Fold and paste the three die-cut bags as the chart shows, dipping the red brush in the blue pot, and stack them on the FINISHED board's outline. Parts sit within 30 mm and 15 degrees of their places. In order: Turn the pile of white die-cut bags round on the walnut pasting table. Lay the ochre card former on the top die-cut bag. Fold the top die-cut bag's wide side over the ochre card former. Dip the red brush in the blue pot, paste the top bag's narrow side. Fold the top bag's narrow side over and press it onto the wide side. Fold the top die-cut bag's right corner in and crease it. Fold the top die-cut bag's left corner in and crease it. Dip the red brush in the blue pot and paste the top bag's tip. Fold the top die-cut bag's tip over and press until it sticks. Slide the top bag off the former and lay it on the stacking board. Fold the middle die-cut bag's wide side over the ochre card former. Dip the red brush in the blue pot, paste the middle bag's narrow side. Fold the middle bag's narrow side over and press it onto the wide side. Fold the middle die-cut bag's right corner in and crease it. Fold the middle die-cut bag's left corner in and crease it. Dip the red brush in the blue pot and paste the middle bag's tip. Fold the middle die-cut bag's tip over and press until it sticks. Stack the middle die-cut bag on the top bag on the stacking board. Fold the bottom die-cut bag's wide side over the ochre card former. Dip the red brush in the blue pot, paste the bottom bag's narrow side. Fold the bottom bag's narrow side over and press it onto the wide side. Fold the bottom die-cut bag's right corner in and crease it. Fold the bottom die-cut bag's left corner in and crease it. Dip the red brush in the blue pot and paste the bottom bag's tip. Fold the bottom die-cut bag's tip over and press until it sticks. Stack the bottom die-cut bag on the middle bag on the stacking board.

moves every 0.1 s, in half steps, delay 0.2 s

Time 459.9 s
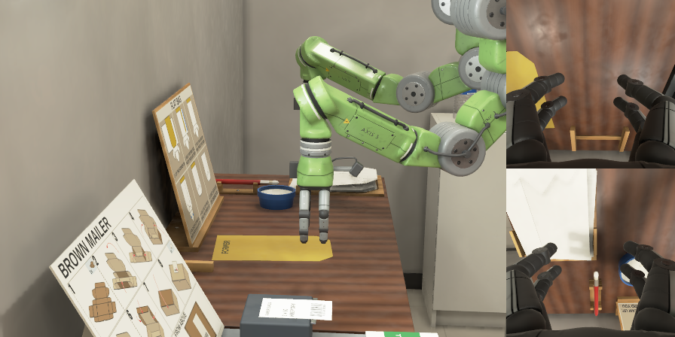C513 R535624810502600501491501400090t519447646i518553646m482553647r482447647e600581776 L528629643500600500492500400070t518543645i518457645m482457645r482543645e598592663

R473492429
R482494448
R492496474
R497498492
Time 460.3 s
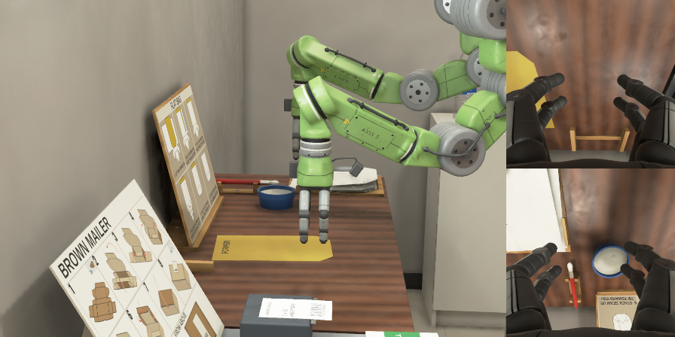C513 R529623793501600501491501400090t519447646i518553646m482553647r482447647e600579771 L528629643500600500492500400070t518543645i518457645m482457645r482543645e598592663

hold
hold
hold
R503498499
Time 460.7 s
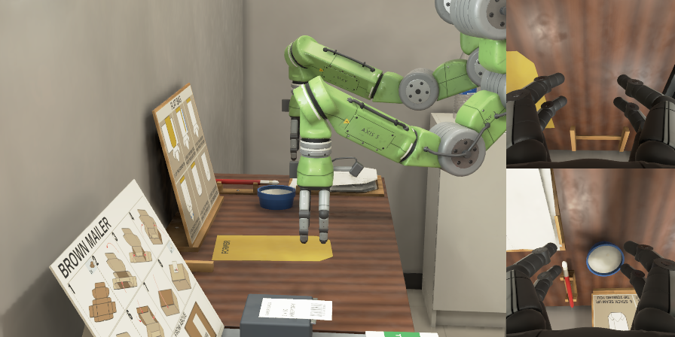C513 R528622791500600500491500400090t519447646i518553646m482553647r482447647e599578771 L528629643500600500492500400070t518543645i518457645m482457645r482543645e598592663

hold
hold
hold
hold
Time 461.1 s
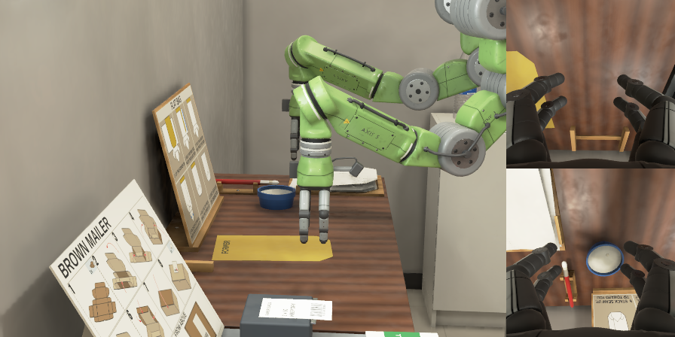C513 R528622791500600500491500400090t519447646i518553646m482553647r482447647e599578770 L528629643500600500492500400070t518543645i518457645m482457645r482543645e598592663

hold
hold
hold
hold
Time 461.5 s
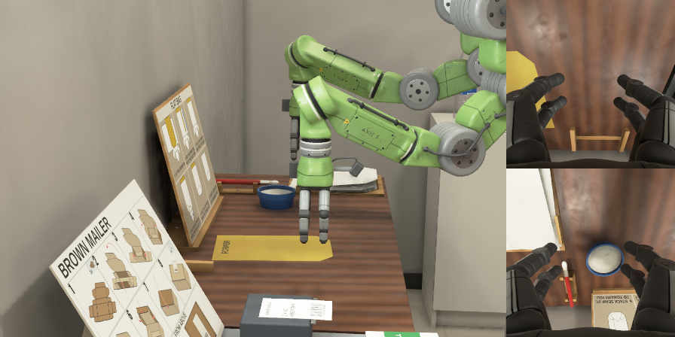C513 R528622791500600500491500400090t519447646i518553646m482553647r482447647e599578770 L528629643500600500492500400070t518543645i518457645m482457645r482543645e598592663

done
